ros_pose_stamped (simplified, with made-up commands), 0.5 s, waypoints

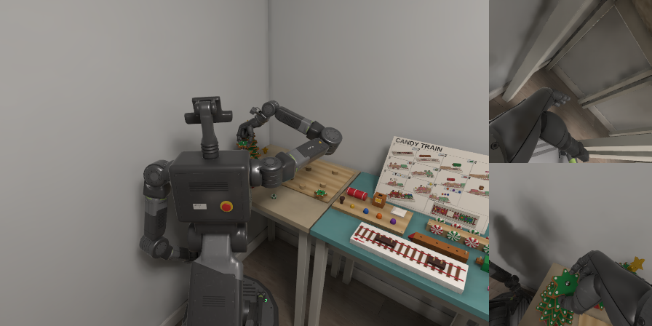R 359 -92 1091, -30 24 -92, 61 79 1, 27, tips 16 16 124, 15 72 125, 7 45 63, -10 43 56, -22 42 51. L 180 0 494, -18 -96 -22, -94 10 33, 96, tips 15 12 123, 21 -106 124, 4 -106 125, -13 -107 122, -28 -104 102. Base. Camera -873 -218 1670, 87 9 -49, 7 -100 -6
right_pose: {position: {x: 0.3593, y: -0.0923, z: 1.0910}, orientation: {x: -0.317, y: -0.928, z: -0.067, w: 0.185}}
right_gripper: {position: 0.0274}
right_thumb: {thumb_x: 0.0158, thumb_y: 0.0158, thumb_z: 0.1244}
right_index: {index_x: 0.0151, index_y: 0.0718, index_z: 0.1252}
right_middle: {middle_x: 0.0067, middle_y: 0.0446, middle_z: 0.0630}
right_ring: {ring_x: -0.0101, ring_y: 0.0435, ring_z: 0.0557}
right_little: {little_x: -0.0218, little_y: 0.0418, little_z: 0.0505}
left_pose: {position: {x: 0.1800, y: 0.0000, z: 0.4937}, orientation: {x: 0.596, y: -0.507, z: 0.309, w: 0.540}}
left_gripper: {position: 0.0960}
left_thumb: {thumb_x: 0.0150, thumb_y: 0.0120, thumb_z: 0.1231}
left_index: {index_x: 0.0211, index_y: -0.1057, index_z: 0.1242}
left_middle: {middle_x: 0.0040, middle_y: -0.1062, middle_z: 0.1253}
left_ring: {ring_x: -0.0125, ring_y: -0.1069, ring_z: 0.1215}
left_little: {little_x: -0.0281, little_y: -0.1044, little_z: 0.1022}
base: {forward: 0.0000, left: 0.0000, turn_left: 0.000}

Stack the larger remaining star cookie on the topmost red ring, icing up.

right_pose: {position: {x: 0.3590, y: -0.0921, z: 1.0648}, orientation: {x: -0.318, y: -0.928, z: -0.067, w: 0.185}}
right_gripper: {position: 0.0118}
right_thumb: {thumb_x: 0.0157, thumb_y: 0.0378, thumb_z: 0.1194}
right_index: {index_x: 0.0181, index_y: 0.0509, index_z: 0.1199}
right_middle: {middle_x: 0.0067, middle_y: 0.0446, middle_z: 0.0629}
right_ring: {ring_x: -0.0102, ring_y: 0.0437, ring_z: 0.0555}
right_little: {little_x: -0.0210, little_y: 0.0410, little_z: 0.0511}
left_pose: {position: {x: 0.1799, y: -0.0001, z: 0.4936}, orientation: {x: 0.596, y: -0.507, z: 0.310, w: 0.540}}
base: {forward: 0.0000, left: 0.0001, turn_left: 0.000}
